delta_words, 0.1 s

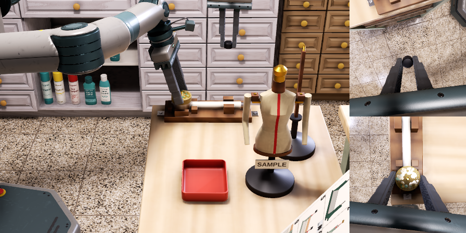R 2 855 1403, 27 96 -5, -19 0 -98, 56. L 150 780 1577, 0 100 0, -99 0 15, 24. Camera 924, -1 55 83, 100 2 0

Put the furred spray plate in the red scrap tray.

R right 1 up 13 tipaway 0 close 10 L right 0 close 24
